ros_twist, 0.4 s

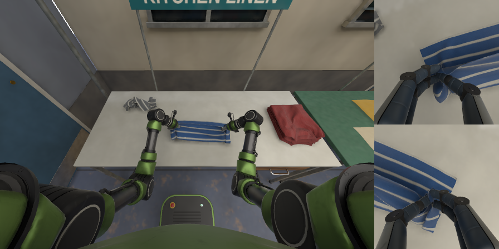R 602 -284 881, 49 5 -87, 38 -91 17, 0, tips 0 -17 142, 12 -5 144, -12 -4 144. L 613 92 889, 49 -4 -87, -36 -92 -17, 0, tips 0 7 143, 12 -2 145, -12 -1 146. Base. Head 0 55. Camera 107 -1 1620, 57 0 -82, 0 -100 0

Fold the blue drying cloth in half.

right_twist: {linear: {x: 0.072, y: 0.000, z: -0.063}, angular: {x: -0.02, y: 0.27, z: -0.02}}
right_gripper: {position: 0.000}
right_thumb: {thumb_x: 0.000, thumb_y: 0.000, thumb_z: 0.000}
right_index: {index_x: 0.000, index_y: 0.000, index_z: 0.000}
right_middle: {middle_x: 0.000, middle_y: 0.000, middle_z: 0.000}
left_twist: {linear: {x: 0.080, y: -0.002, z: -0.073}, angular: {x: 0.03, y: 0.25, z: 0.00}}
left_gripper: {position: 0.000}
left_thumb: {thumb_x: 0.000, thumb_y: 0.000, thumb_z: 0.000}
left_index: {index_x: 0.000, index_y: 0.000, index_z: 0.000}
left_middle: {middle_x: 0.000, middle_y: 0.000, middle_z: 0.000}
cmd_vel: {linear: {x: 0.000, y: 0.000}, angular: {z: 0.000}}
head: {pan: 0.00, tilt: 0.00}
